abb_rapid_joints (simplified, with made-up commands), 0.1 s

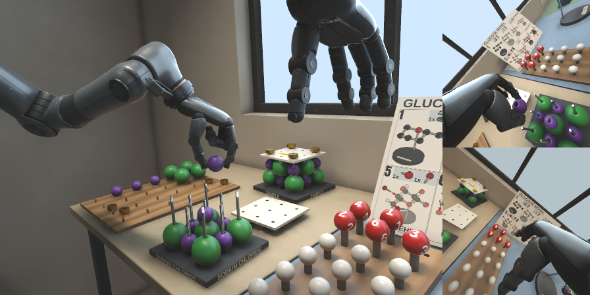R joints -5 135 -15 134 65 -21 72, 502 -341 292, 0 0 -100, 100 0 0, 96, tips 17 -13 122, 29 106 123, 6 107 125, -18 107 121. L joints 40 26 -57 110 22 -78 47, 522 -63 175, 0 1 -100, -88 48 1, 15, tips 17 -24 123, 25 -67 125, 6 -45 64, -14 -43 57. Torso joints 735. Base. Camera 174 -570 329, 57 80 -20, 80 -59 -8
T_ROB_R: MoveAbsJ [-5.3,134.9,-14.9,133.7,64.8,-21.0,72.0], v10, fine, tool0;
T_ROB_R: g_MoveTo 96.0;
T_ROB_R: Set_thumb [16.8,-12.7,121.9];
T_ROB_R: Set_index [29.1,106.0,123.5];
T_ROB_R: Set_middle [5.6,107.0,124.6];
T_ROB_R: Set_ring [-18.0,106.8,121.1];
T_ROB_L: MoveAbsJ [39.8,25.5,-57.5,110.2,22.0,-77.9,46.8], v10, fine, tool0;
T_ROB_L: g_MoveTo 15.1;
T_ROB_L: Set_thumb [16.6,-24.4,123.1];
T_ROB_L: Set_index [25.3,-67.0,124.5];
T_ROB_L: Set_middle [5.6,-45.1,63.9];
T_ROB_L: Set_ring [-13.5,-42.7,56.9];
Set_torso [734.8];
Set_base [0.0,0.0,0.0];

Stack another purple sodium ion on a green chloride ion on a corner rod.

T_ROB_L: MoveAbsJ [43.4,19.9,-59.5,103.2,22.0,-75.4,46.1], v300, fine, tool0;
T_ROB_L: g_MoveTo 0.0;
T_ROB_L: Set_thumb [18.6,-37.4,120.1];
T_ROB_L: Set_index [24.3,-54.0,120.5];
T_ROB_L: Set_middle [5.6,-45.1,63.8];
T_ROB_L: Set_ring [-13.4,-42.2,57.2];
Set_base [0.1,0.0,0.0];
